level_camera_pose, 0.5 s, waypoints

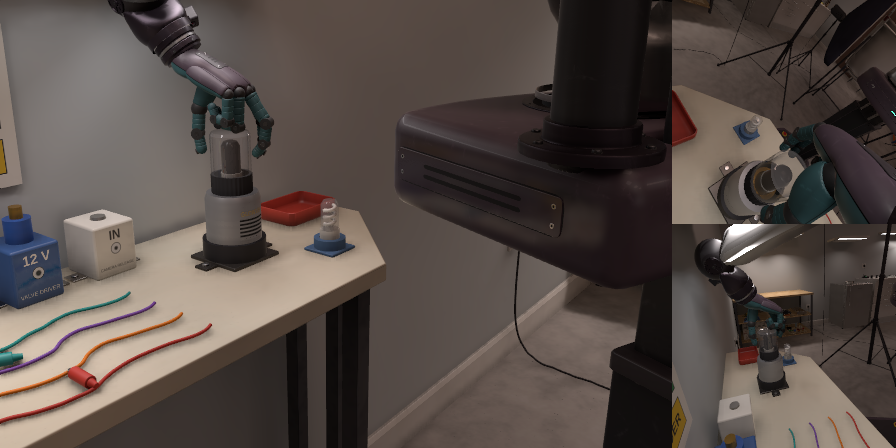R -149 220 1018, 1 100 0, 98 -1 -22, 70, tips 15 4 125, 23 90 126, 6 90 125, -10 40 66, -21 39 60. Camera 386, 0 31 95, 100 0 0
R463555504501600500598499478070t500500500i500500500m500500500r500500500l500500500

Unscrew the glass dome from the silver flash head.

R463555505501600500598499480056t500506500i500494500m500490500l501500500
